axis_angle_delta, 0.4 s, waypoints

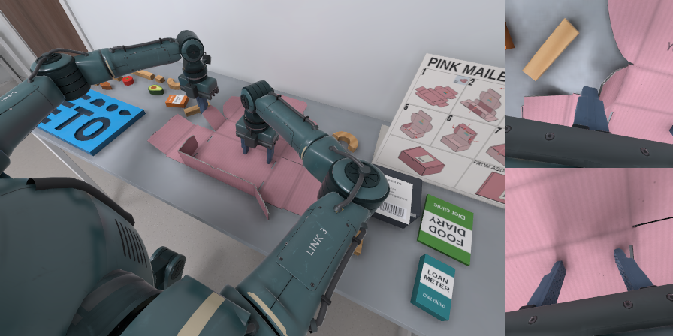R 519 -56 775, 1 0 -100, -2 -100 0, 69. L 584 176 814, 0 0 -100, -1 -100 0, 0. Base. Camera 114 -257 1303, 53 29 -80, 46 -89 -1

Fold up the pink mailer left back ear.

right position: -0.3 -0.1 -1.8; rotation: -0.78 0.58 0.25 1.2; gripper: 7.0
left position: 0.0 -4.8 1.1; rotation: -0.51 0.76 -0.39 0.4; gripper: 0.0
base: 0.0 0.0 0.0
